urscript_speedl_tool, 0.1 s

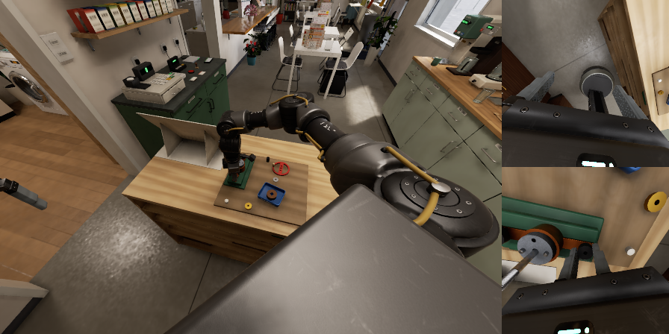R -78 638 489, 0 100 0, 16 0 -99, 27. L -542 353 154, 0 100 0, 82 0 57, 110. Head -35 49. Camera 713, 0 76 65, 100 0 0

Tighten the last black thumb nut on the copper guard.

speedl(in_tool([0.001, 0.000, 0.000, 0.00, -0.07, 2.00]), a=5) # right
rq_move(253) # right
speedl(in_tool([0.000, 0.000, 0.000, 0.00, 0.00, 0.00]), a=5) # left
rq_move(0) # left
set_head([0.00, 0.00])
